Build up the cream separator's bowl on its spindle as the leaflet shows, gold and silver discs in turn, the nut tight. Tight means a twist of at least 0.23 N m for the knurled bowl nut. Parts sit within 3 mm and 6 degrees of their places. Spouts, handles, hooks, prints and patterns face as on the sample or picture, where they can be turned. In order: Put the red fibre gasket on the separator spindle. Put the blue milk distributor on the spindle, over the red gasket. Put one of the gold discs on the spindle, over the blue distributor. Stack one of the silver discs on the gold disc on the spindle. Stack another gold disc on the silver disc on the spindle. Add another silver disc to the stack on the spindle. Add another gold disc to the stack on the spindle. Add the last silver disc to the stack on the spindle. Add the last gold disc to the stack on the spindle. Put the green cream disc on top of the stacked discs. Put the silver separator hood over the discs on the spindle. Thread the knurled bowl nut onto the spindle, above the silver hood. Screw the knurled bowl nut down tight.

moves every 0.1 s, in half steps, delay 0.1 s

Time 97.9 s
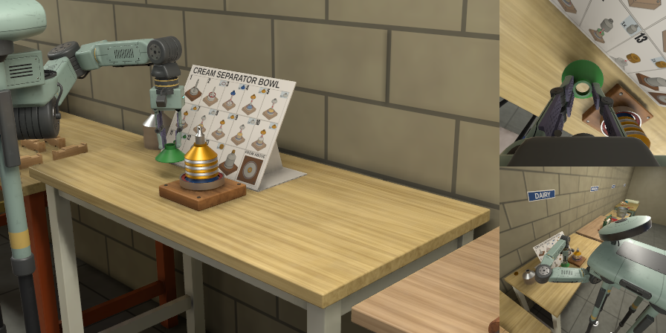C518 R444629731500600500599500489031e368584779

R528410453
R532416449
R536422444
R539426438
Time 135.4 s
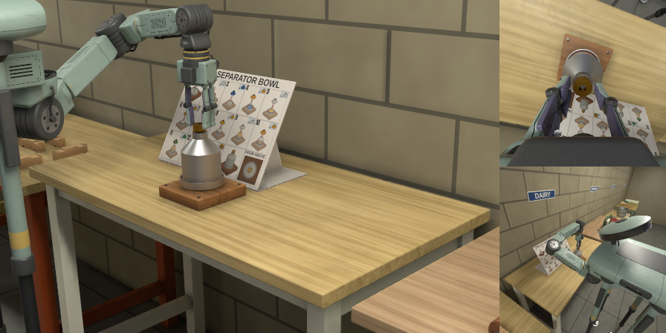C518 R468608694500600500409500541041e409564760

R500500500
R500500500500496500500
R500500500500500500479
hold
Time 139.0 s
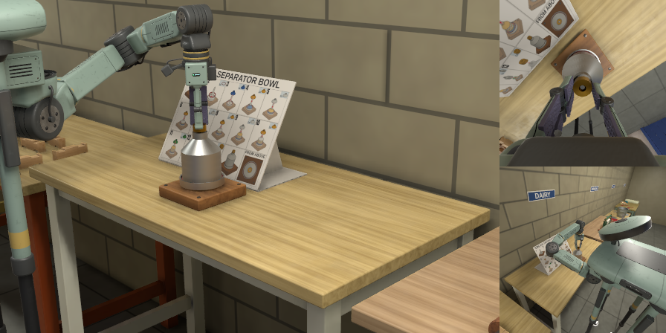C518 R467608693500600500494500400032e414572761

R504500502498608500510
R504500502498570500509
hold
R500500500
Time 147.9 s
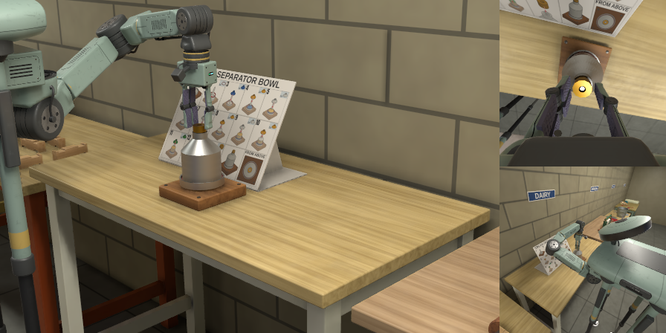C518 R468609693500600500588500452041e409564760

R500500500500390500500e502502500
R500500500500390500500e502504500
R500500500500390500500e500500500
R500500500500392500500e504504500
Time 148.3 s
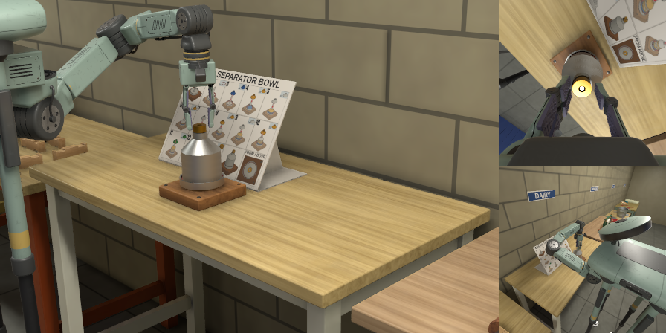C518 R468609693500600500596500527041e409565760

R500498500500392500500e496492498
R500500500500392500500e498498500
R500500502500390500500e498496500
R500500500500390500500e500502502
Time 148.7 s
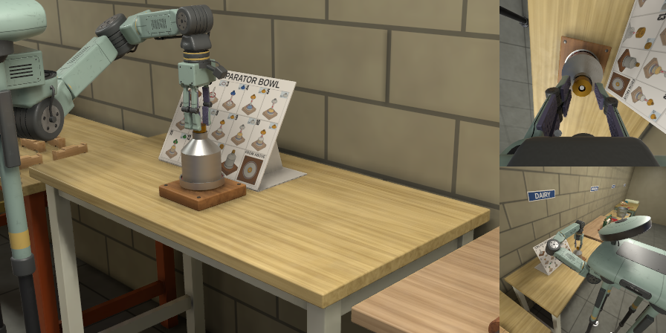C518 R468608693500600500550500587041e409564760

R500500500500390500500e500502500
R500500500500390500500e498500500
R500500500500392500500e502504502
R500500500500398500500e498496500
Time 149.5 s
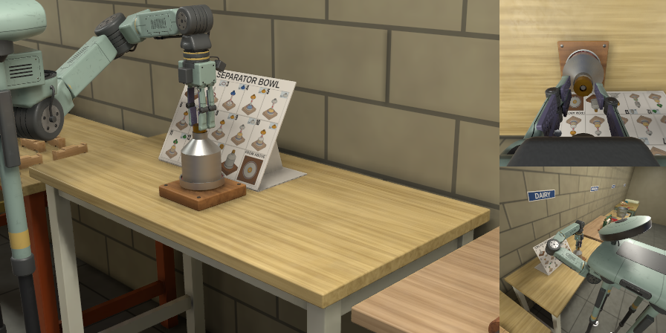C518 R468608693500600499432501573041e408563760

hold
hold
hold
hold
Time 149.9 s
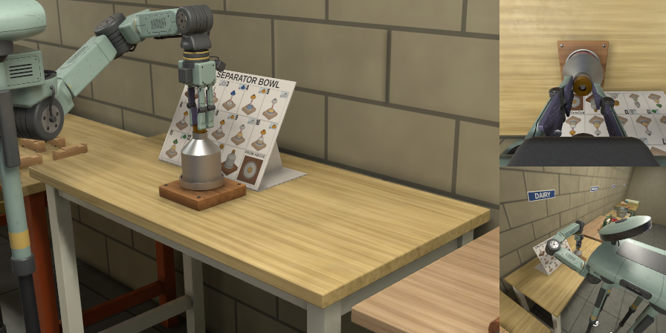C518 R468608694500600499431501573033e408563760

hold
hold
hold
R500500498500508500500
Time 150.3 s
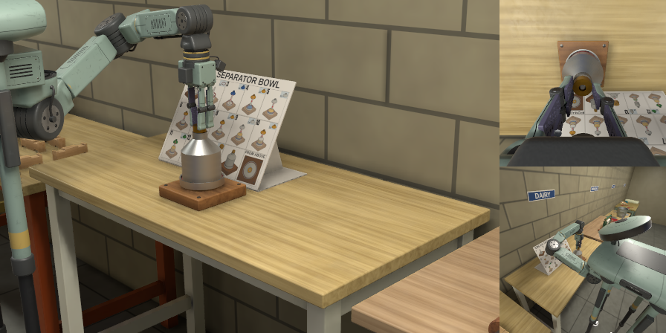C518 R468608694500600499431501573032e408563760

R500502498500544500500
R500502498500584500500
R500502500500606500500
R500502500500610500500
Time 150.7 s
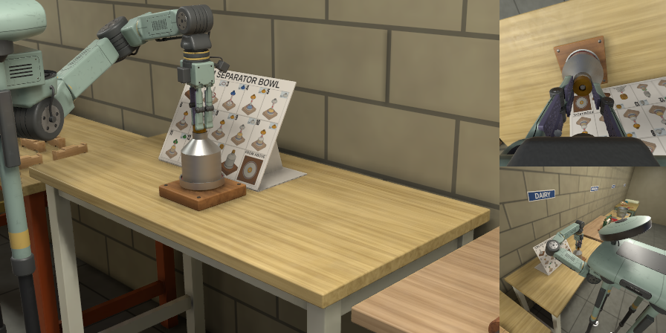C518 R468608694500600499456501590032e410567761

R500502500500610500500e514524501
R500502500500614500500e506510500
R498502500500612500500e498498500
R498502502500610498500e502504500
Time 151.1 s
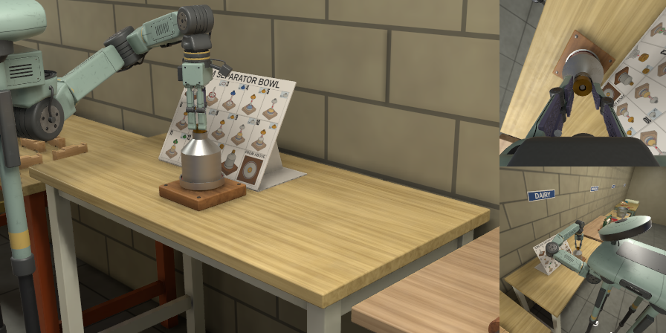C518 R468608693500600499534501594032e413573761

R498502502500610498500e500504502
R500502502500608498500e502508502
R500502502500608500500e500500500
R500502504500610498500e496494500
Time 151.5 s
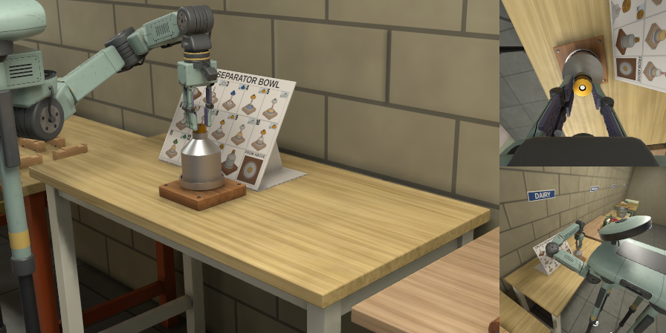C518 R468609693500600499590501543032e414573761

R500502504500612498500e498502502
R500502504500608498500e498502502
R502502504500608498500e500506502
R502502504500610498500e494496502
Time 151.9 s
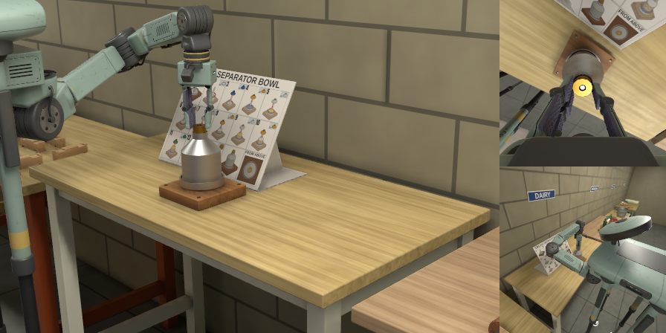C518 R467609693499600500594501465032e414573761

R502502504500610498500e498504502
R502502504500610498500e494496502
R504502504498600498500e498506504
R504502504498590498500e492494502
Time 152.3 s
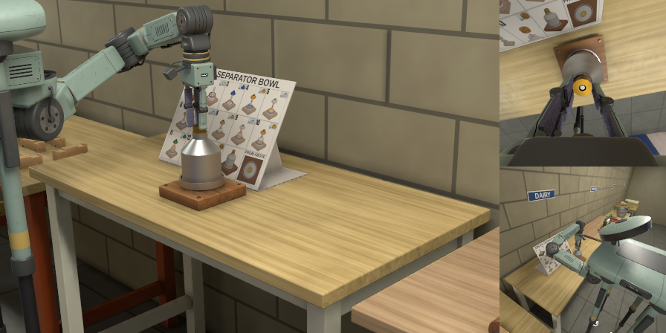C518 R467609693499600500542501409032e414573761

R504502504498574498500e496500502
R504502502498562498500
R504502502498558498500
R504502502498558500500e502506502
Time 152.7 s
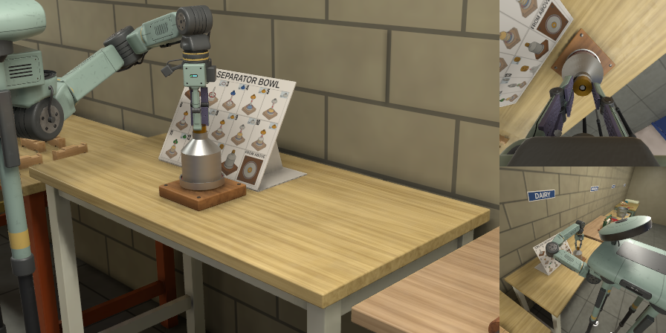C518 R467609693500600500488500401032e414573761

R502502502500560500500e494490500
R502502502500562498500
R502502502500564498500
R502502500500560500500
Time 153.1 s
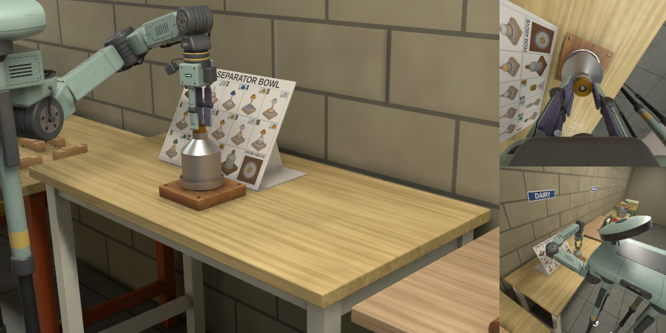C518 R467609693500600500453499412033e414573761

R502502500500544500500
hold
hold
hold
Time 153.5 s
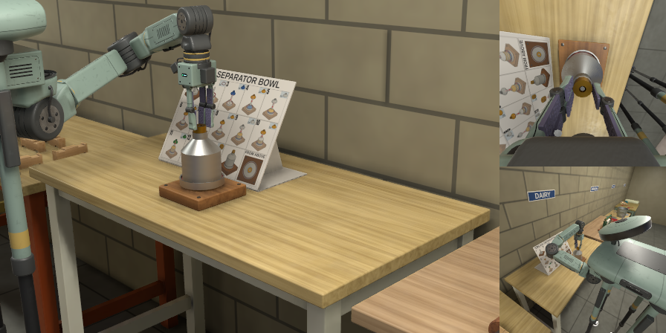C518 R468609693500600499433499426032e416576761

R500502502500508500512
hold
hold
hold
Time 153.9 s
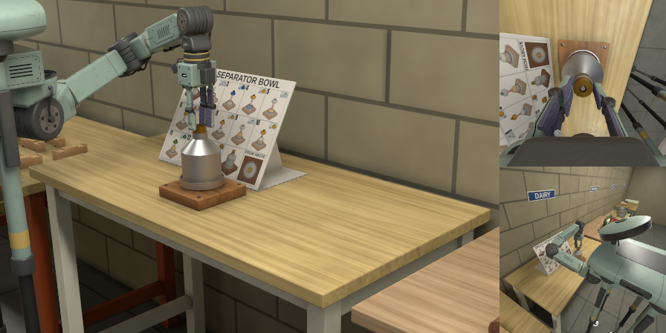C518 R468609693499600500431499428039e416577761

hold
hold
R500490500500500500536
R500470500500496500500
R500448500500492500500
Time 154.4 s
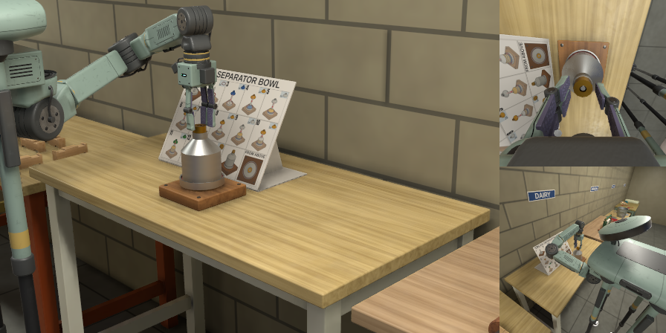C518 R467608693500600499430499429044e416577761

R500430500500490500500
R500420500500488500500e493448480
R500418500502488500500
R500428500502488500500
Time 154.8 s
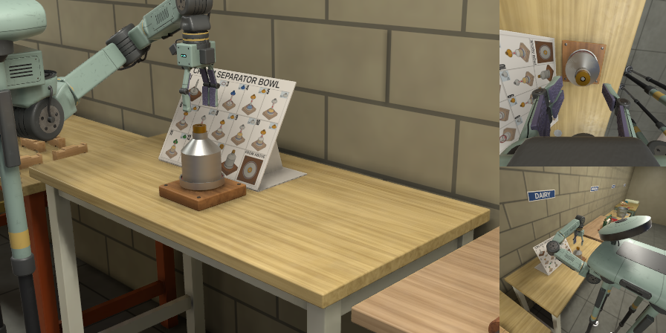C518 R468595693500600499435499424072e415569758

R500444500500492500500
R502466500500494500500
R500486500
hold
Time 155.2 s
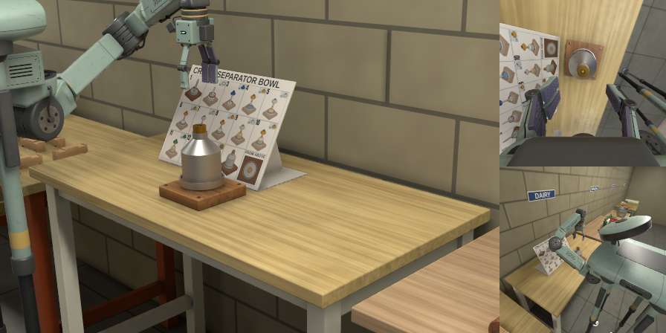C518 R468583693500600500440500420080e415562755

hold
hold
hold
hold
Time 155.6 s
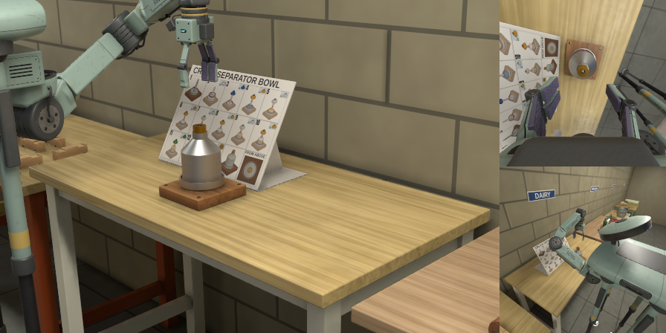C518 R467583693500600500440500420080e415561754

hold
hold
hold
hold
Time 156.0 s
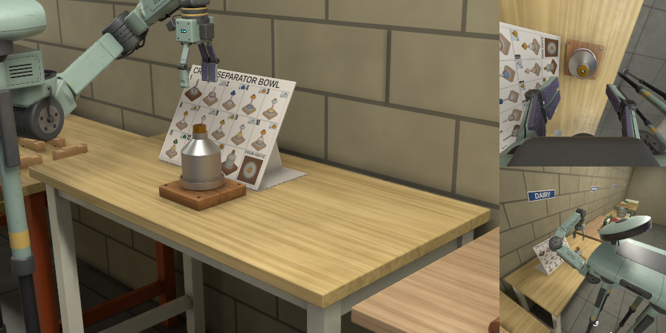C518 R468583693500600500440500420080e415562755

done
